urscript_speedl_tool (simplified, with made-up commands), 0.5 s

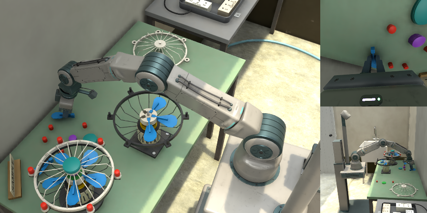R -364 1171 935, -26 97 1, -2 0 -100, 13. Base. Camera 1199, 0 77 64, 100 0 0

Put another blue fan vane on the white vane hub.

speedl(in_tool([-0.001, 0.000, 0.000, 0.00, 0.00, 0.00]), a=5)
rq_move(252)
set_base([0.000, 0.000, 0.000])
